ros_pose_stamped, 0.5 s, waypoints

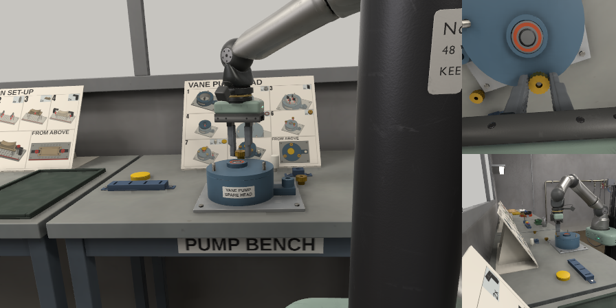R 557 271 95, 0 0 -100, 26 97 0, 27. Camera -237 225 272, 97 9 -22, 8 -100 -4
pose: {position: {x: 0.5574, y: 0.2706, z: 0.0954}, orientation: {x: -0.130, y: -0.991, z: -0.001, w: 0.001}}
gripper: {position: 0.0268}

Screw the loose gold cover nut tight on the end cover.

pose: {position: {x: 0.5579, y: 0.2701, z: 0.0953}, orientation: {x: -0.649, y: -0.761, z: 0.000, w: -0.002}}
gripper: {position: 0.0000}
